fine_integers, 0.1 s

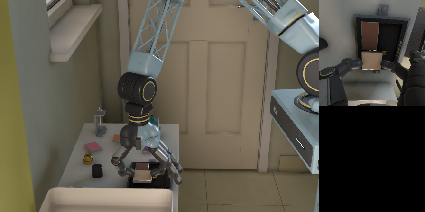R 568 -41 30, -3 0 -100, -99 13 3, 46, tips 0 -36 158, 30 108 170, 0 33 160, -30 106 170. Camera 617 1187 796, -8 -91 -40, -100 9 -1
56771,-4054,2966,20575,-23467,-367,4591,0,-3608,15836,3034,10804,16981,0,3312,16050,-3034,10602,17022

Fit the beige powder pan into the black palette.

56787,-3956,2553,20577,-23461,-370,3086,0,-3371,15759,3034,10796,16988,0,2923,15857,-3034,10594,17028
